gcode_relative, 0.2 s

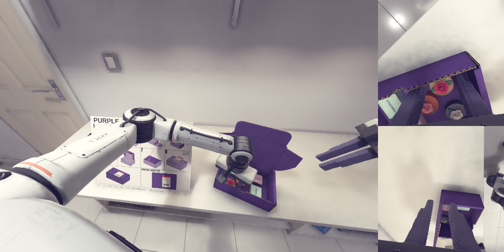R 590 -257 190, 0 44 -90, -100 1 1, 30. L 478 4 19, 15 -3 -99, 21 98 0, 54. Base. Head 26 38. Camera 147 38 556, 71 35 -62, 44 -90 0

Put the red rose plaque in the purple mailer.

T2 G91 G1 X0.3 Y-0.1 Z-0.5 A0.0 B0.0 C0.0 S58.4
